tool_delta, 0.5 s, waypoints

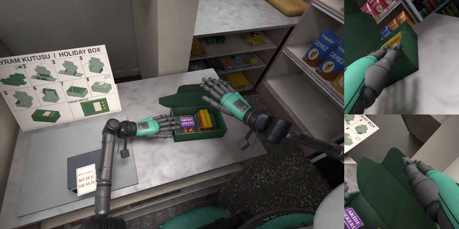R 178 500 391, -32 82 46, -53 -56 63, 30, tips 56 104 74, 27 143 97, 5 154 101, -17 145 97, -40 125 83. L -16 683 365, 40 90 14, -86 43 -29, 31, tips 55 -104 74, 27 -146 94, 5 -153 102, -18 -145 96, -40 -122 85. Base. Camera 696, 4 81 58, 100 -5 0

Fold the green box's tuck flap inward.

R503470543488494497499i500500500m500497502r500502499l500495504 L500503504498501500498t501500500i500504503m500500500r500504505l500501500 B500500500
